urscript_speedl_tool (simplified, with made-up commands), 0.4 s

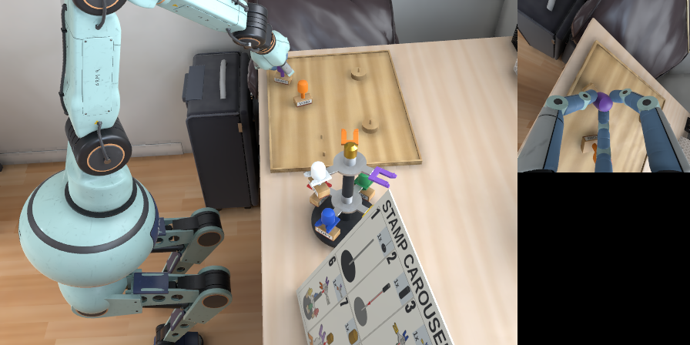R -3 835 1122, 24 81 53, 96 -29 0, 22, tips 0 -19 146, 16 9 146, -17 10 146. Base. Camera 1644, -5 74 67, 100 7 0

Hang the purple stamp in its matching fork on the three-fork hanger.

speedl(in_tool([0.004, 0.014, -0.017, -0.02, -0.01, 0.04]), a=5)
rq_move(241)
set_thumb([0.000, 0.000, 0.000])
set_index([0.000, 0.000, 0.000])
set_middle([0.000, 0.000, 0.000])
set_base([0.000, 0.000, 0.000])
